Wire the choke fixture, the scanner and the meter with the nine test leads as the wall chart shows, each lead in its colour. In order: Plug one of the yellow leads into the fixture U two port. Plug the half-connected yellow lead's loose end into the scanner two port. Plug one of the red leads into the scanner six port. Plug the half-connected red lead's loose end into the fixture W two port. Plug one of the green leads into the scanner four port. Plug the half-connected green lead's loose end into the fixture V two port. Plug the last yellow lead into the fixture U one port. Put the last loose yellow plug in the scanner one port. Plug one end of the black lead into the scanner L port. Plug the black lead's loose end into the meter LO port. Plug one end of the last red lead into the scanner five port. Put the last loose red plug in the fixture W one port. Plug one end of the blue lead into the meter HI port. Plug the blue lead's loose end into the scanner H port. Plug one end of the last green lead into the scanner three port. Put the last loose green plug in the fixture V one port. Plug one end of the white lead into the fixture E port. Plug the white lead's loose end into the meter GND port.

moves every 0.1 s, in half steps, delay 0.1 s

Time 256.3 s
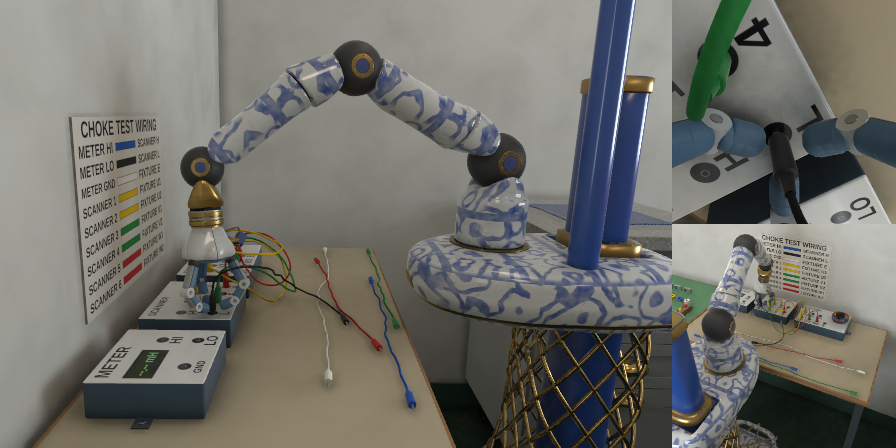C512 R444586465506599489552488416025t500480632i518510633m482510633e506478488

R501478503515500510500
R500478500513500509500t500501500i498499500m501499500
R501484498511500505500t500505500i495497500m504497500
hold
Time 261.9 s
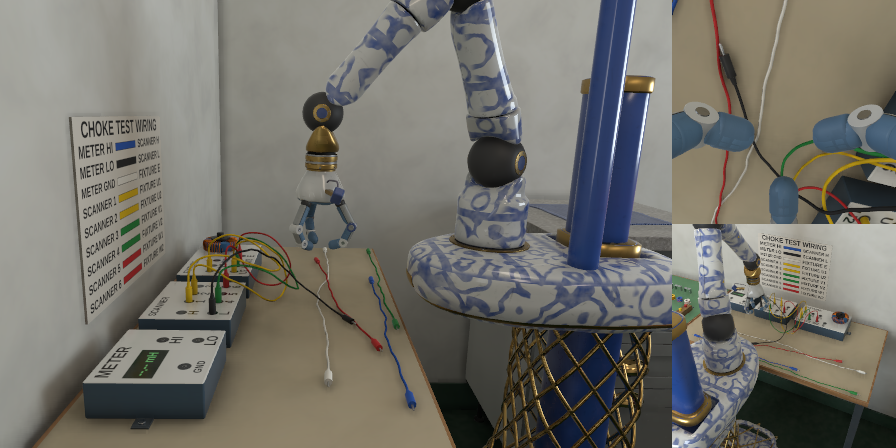C512 R492564487499600500405499531038t500473633i523513633m476514632e550443486

R546534521500574500500
R542542519500572500500
R536548518500570500500
R529558514500568500500
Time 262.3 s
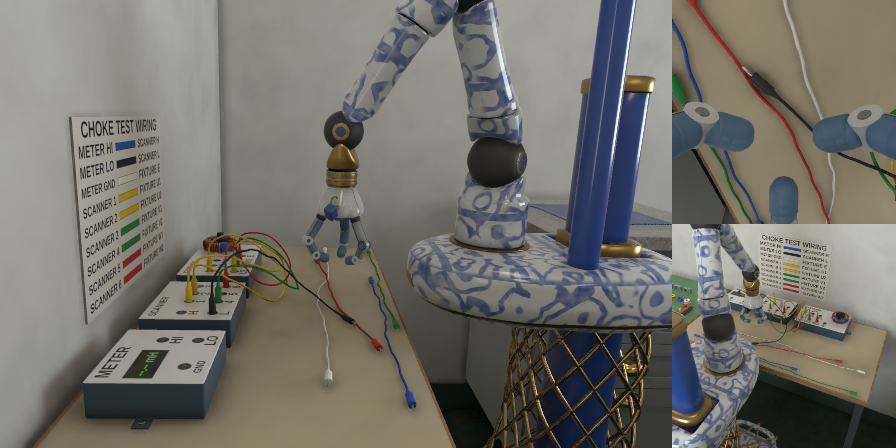C512 R501573491499600501436499577038t500473633i523513633m476514632e549444483

R521566511500564500500
R511564505500548500500
R504558502499530502500
R502544501499516502500
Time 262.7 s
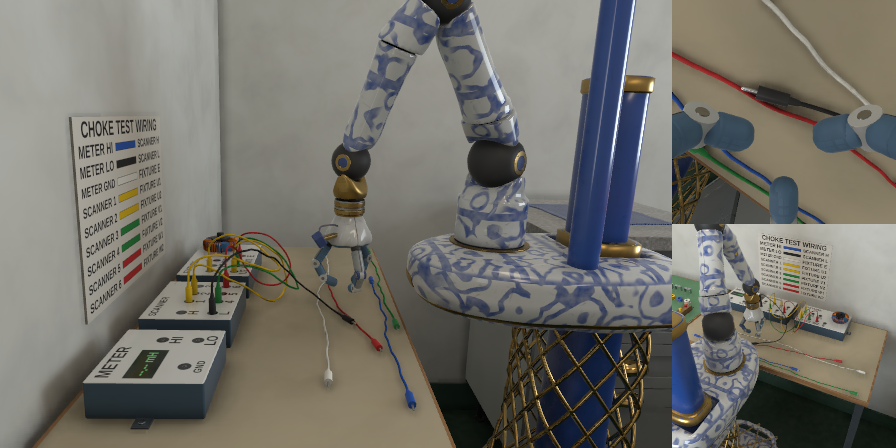C512 R504587493500600501469499595038t500473633i523513633m476514632e537451479

R500528500
R498514499e488510496
Re498504495
hold
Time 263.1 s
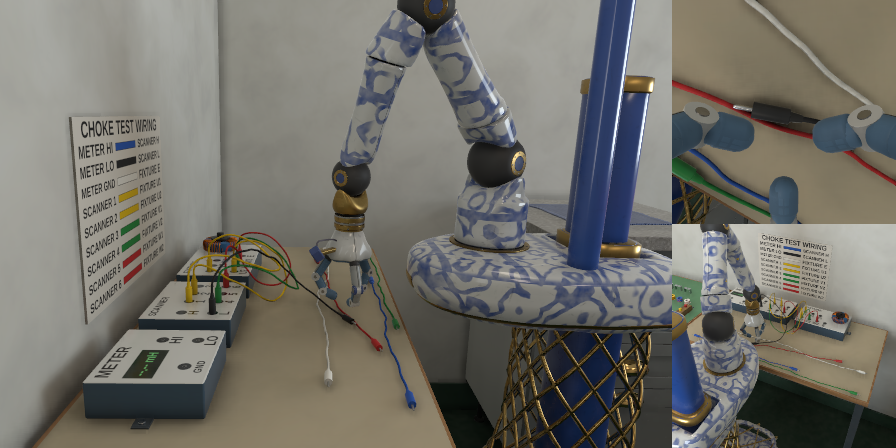C512 R504592493499600501471499596038t500473633i523513633m476514632e533454479

R502498501500500500500
hold
R500500500
R499502497
R500504496499496502500
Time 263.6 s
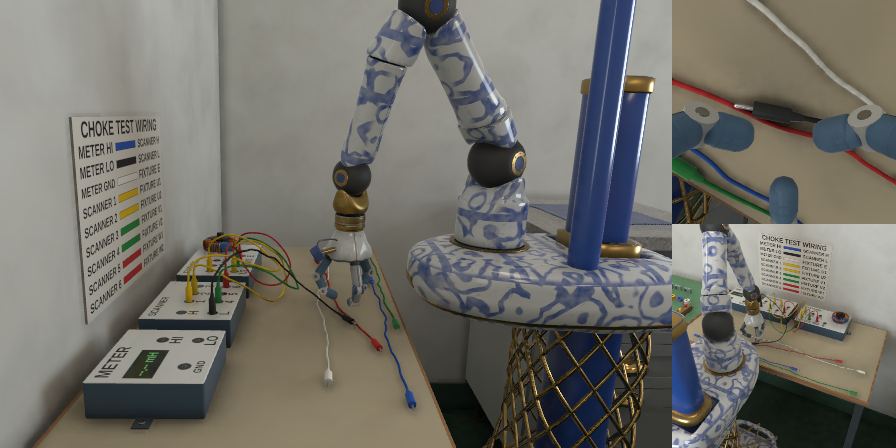C512 R504592493499600501471499596038t500473633i523513633m476514632e533454478

R501508494496490503500
R502510492496486503500
R504512488494482504500
R505516485493476505500
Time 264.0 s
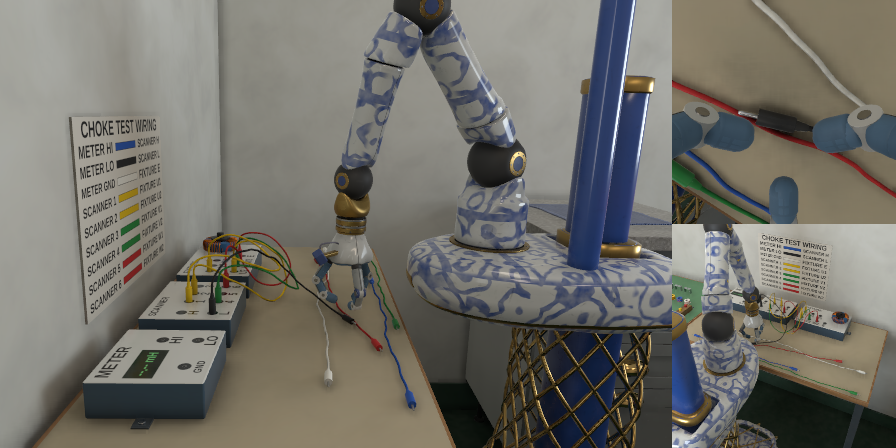C512 R504594491498600499464500593038t500473633i523513633m476514632e530454484

R506518487492474507500
R505518489492476507500
R502518492493482505500
R500520496496488503500
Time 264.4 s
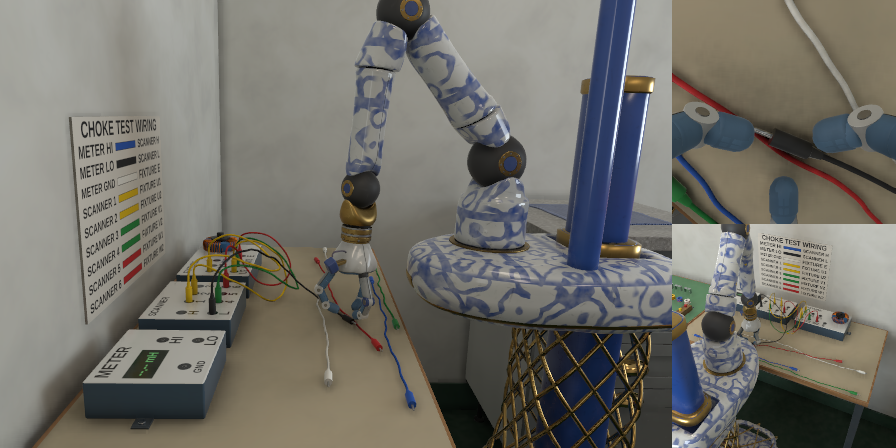C512 R505598488493600493448502585038t500473633i523513633m476514632e523456502

R499516497497494501500
R499510497
R499504497
R497502496
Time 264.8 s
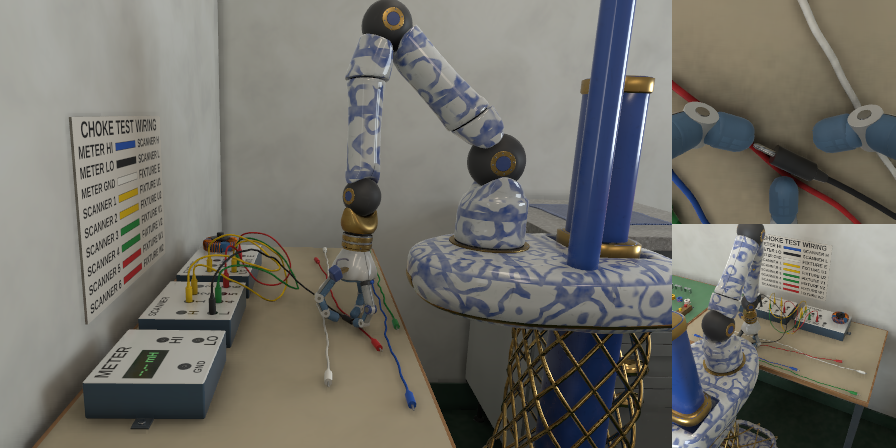C512 R505601487493599491444503583038t500473633i523513633m476514632e520459507

R493500496
R489500495
R488500492
R488498492
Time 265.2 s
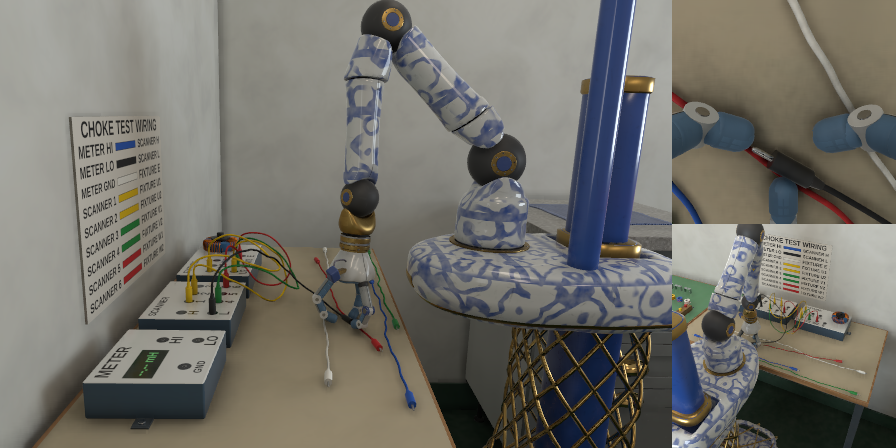C512 R504601486493599491445504583039t500473633i523513633m476514632e520459504

R490500493
R495500497m501500500
R500496500
R502494501
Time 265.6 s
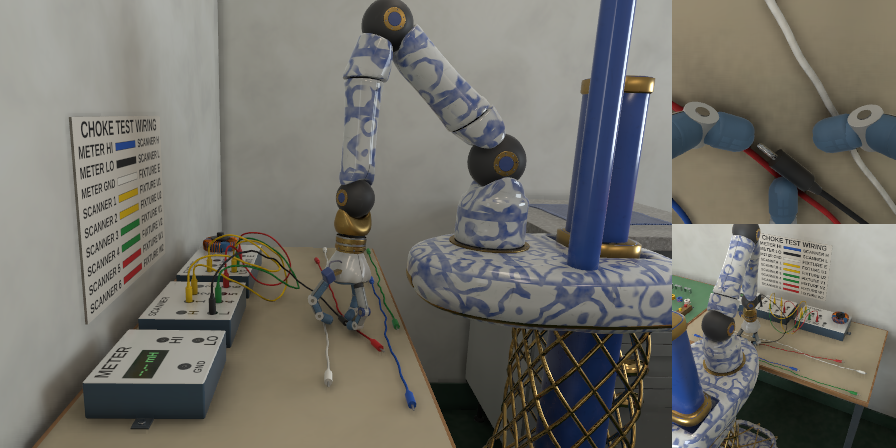C512 R502601485493599491444503583038t500473633i523513633m476513632e520458501

R503488504
R504478504
R502472510504502497500
R496472516509502496500
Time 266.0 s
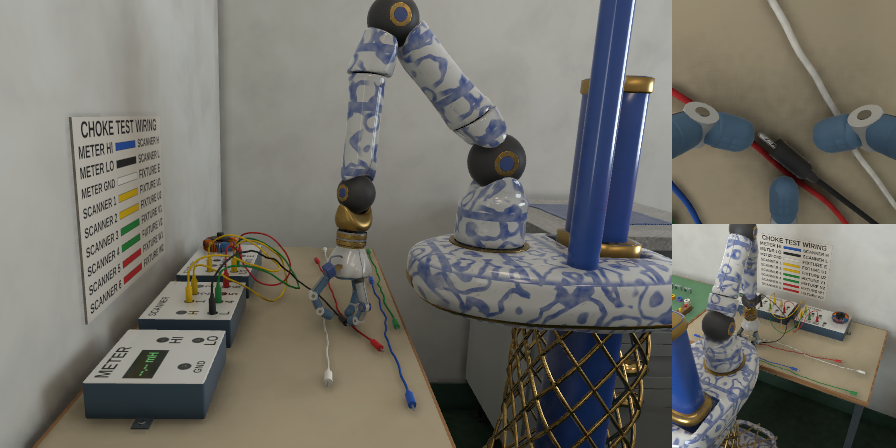C512 R503598486493599491445503583038t500473633i523513633m477514632e526455494

R492476516512500495500
R491482518513500493500
R494488517510502494500
R496492512506502496500
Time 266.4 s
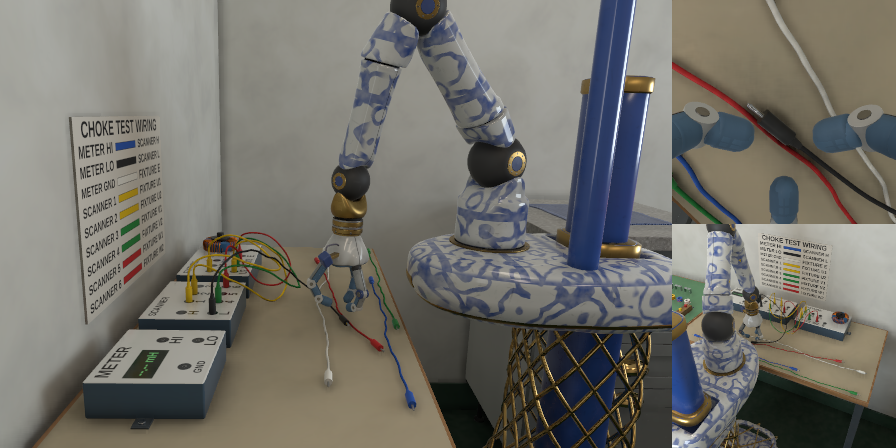C512 R501593490498600499445500583038t500473633i523513633m477514632e532454480

hold
R499498502503500499500
hold
hold
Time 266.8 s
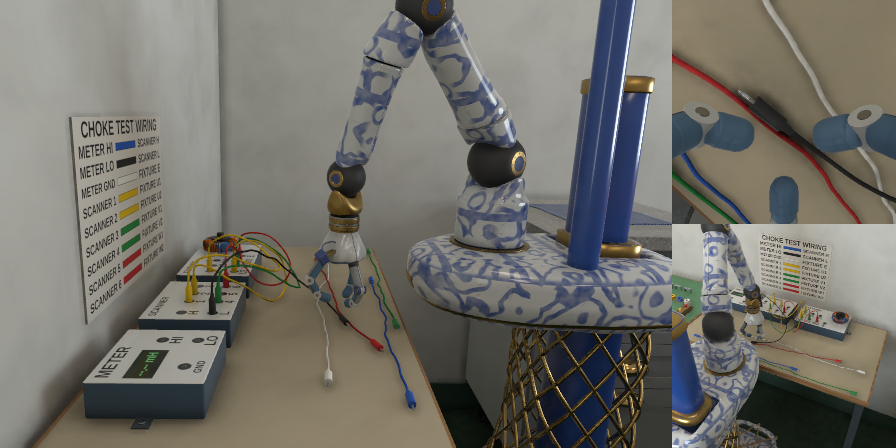C512 R501592491499600501445499584038t500473633i523513633m477514632e533454478

R499500511
R495500522
R490500538
R488500550
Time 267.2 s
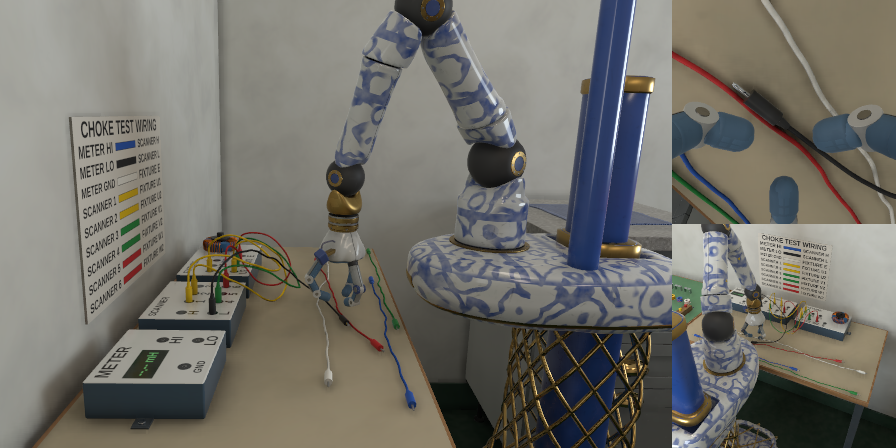C512 R500592495499600501445499584038t500473633i523513633m477514632e531454481

R490500542
R493500528
R497500514
hold
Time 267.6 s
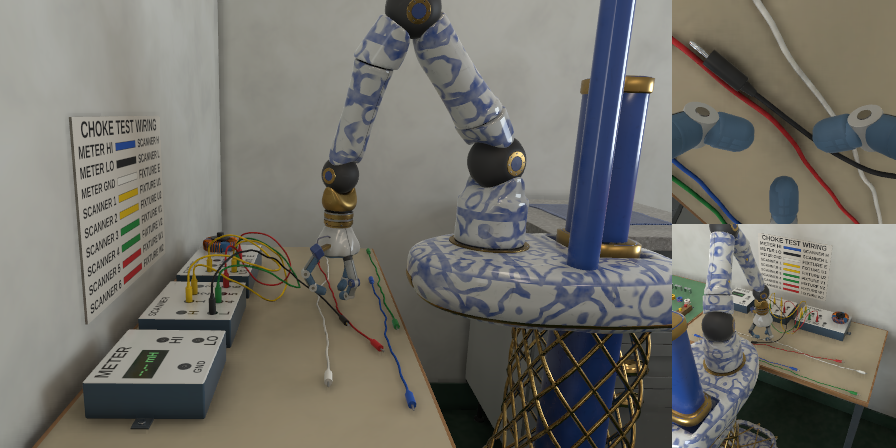C512 R498592503499600501445499584038t500473633i523513633m477514632e528455485

R500500500
hold
R501500498
R502500492
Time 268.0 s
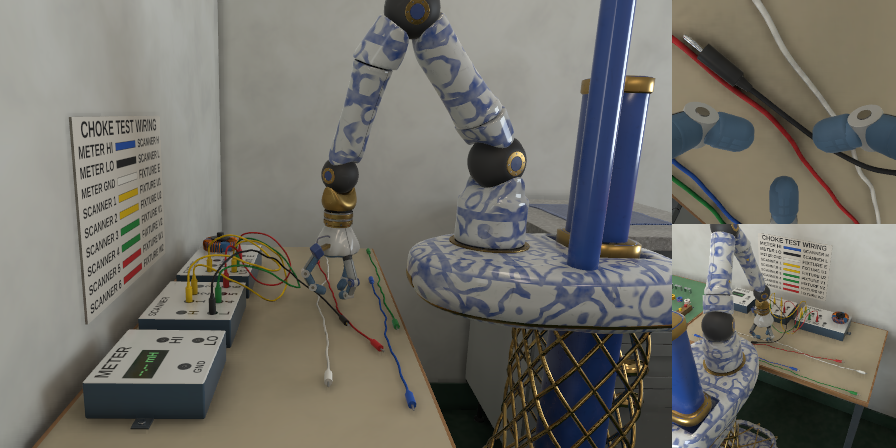C512 R498592503499600501445498584038t500473633i523513633m477514632e529455485

R506500483
R510500471500508500500
R513498466500518500500
R513498471500530500500
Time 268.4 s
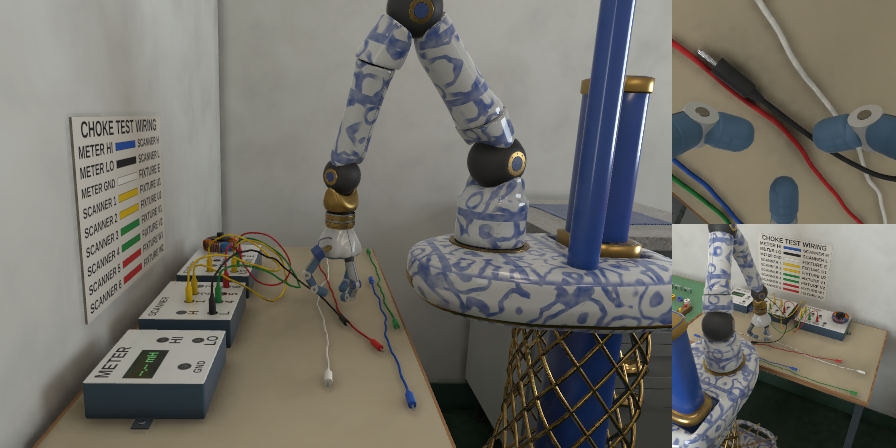C512 R500592498499600501449498586038t500473633i523513633m477514632e531454481

R509500478500536500500
R507500481500522500500
R506500483
R503500490
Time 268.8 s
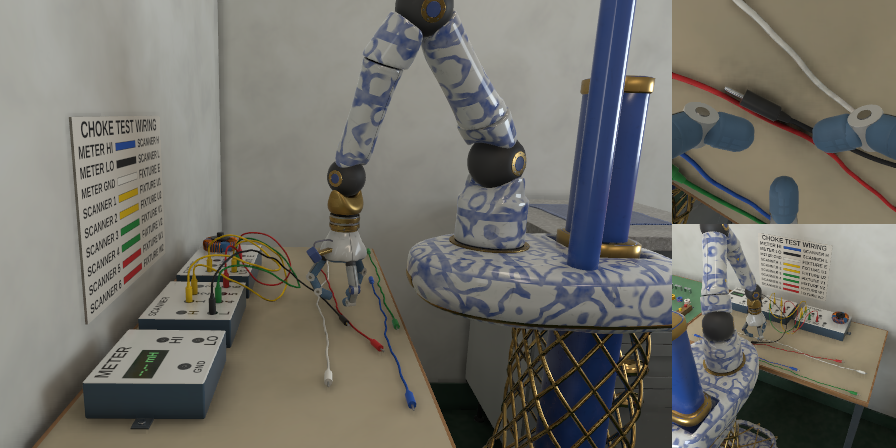C512 R502592493499600502466498594038t500473633i523513633m477514632e533455477

hold
hold
hold
hold
R501502498
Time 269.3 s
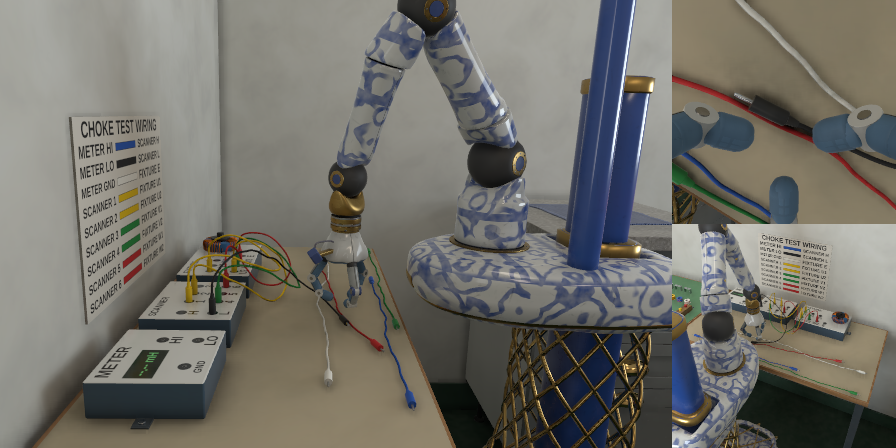C512 R502592492499600502466498594038t500473633i523513633m477514632e533455476

R502506496
R501510498
R501510498
R502508496
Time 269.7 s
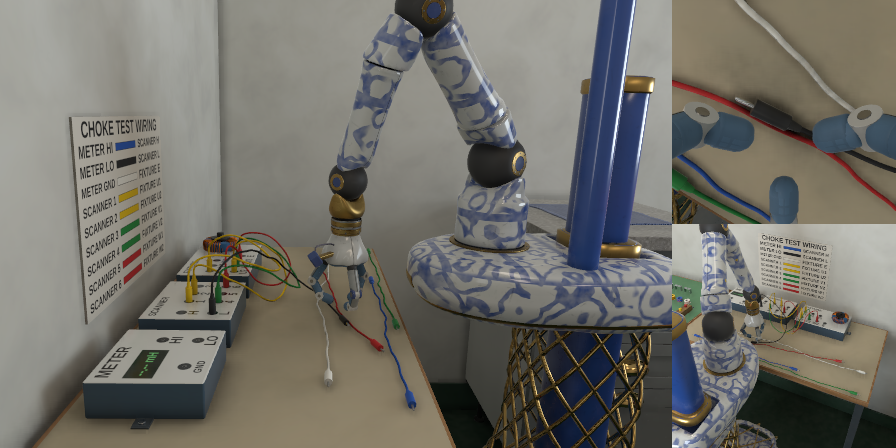C512 R502594491499600502466498594038t500473633i523513633m477514632e532456476

R503508499
R503508499
R501508498
R502510496
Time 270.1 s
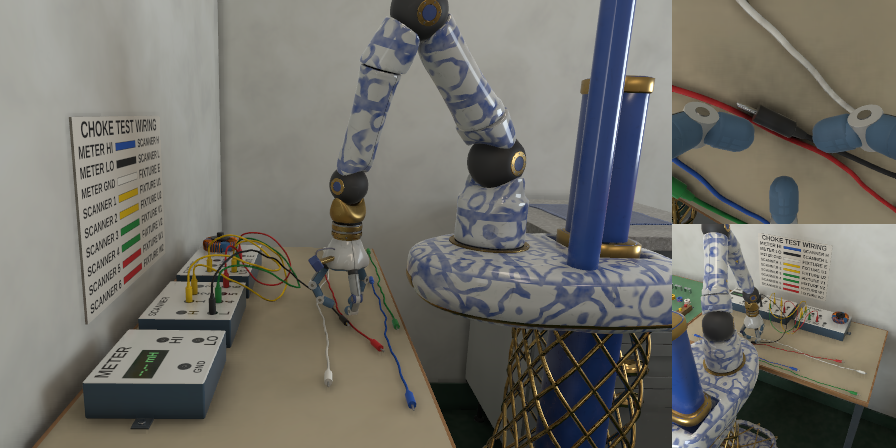C512 R503596491499600502466498594038t500473633i523513633m477514632e530457477

R502510496
R501508498
R501508498
R501510498
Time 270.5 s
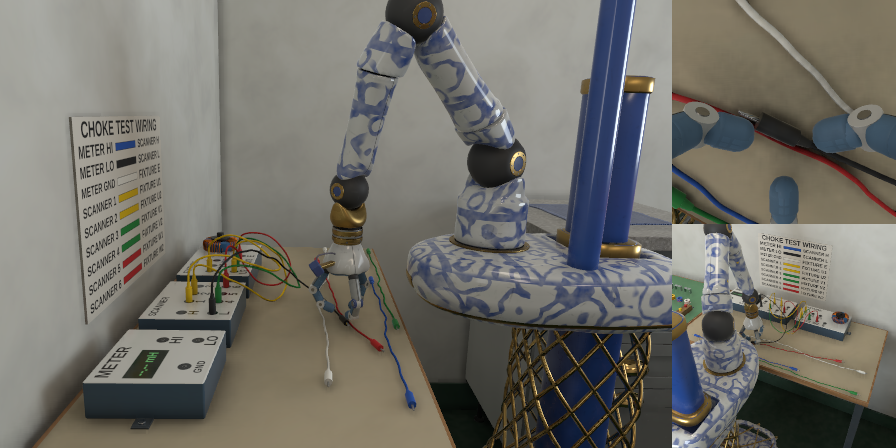C512 R503598490499600501466498594038t500473633i523513633m477514632e528458478

R500510500
R500510500
R500510500
R500510500
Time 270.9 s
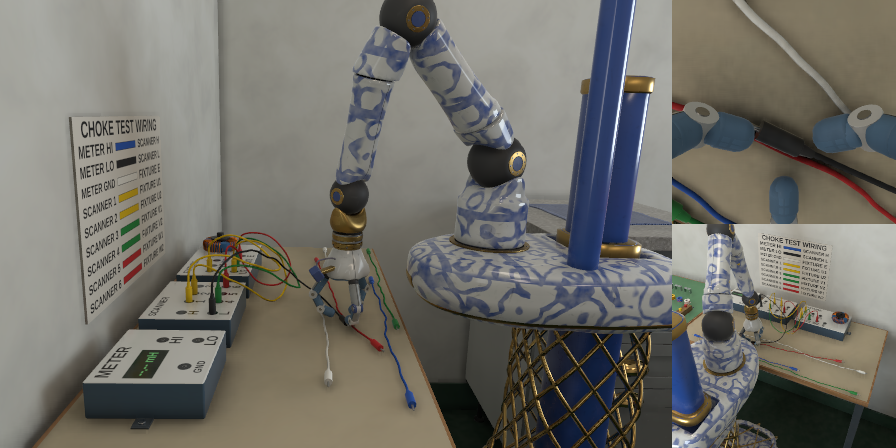C512 R503601490499600501466498594038t500473633i523513633m477514632e525459479

R500508500
R499510502e489508504
R500500500
hold
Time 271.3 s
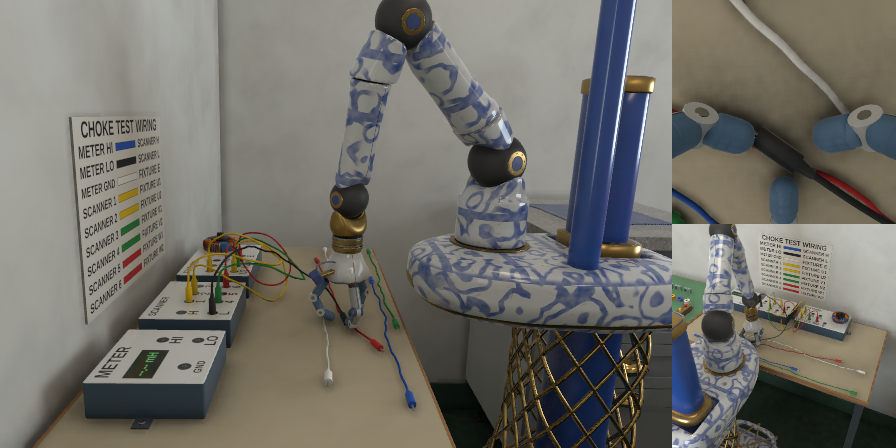C512 R503601490499600501466499594038t500473632i523513633m477514632e525460479

hold
hold
R499500502
hold
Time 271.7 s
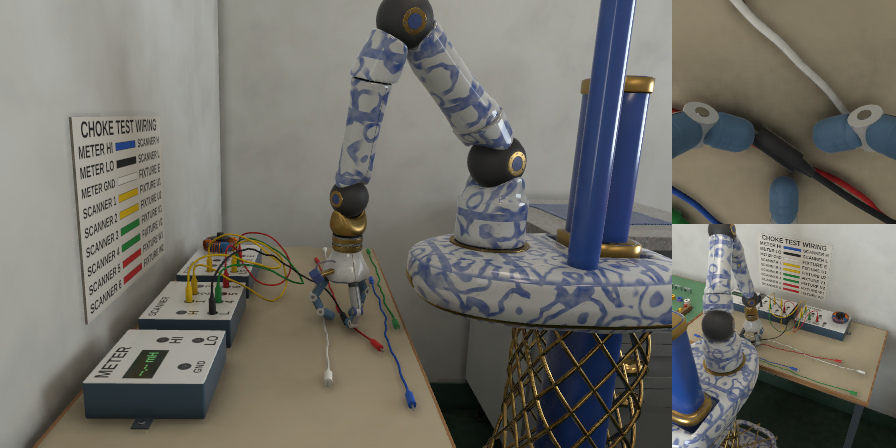C512 R503601490499600501466499594038t500473632i523513633m477514632e525460479

Rt500501501
hold
hold
hold
hold
